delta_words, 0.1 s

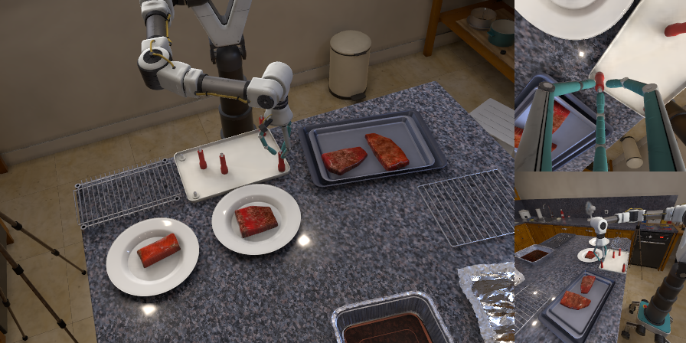R -10 1171 1178, 0 100 1, -43 -1 91, 21, tips 0 -17 198, 14 11 198, -14 8 198. Base. Camera 1258, -5 73 68, 100 7 0

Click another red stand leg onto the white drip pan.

R left 25 up 39 away 2 tipaway 0 open 10t500496501i504501501m495503501 B500500500
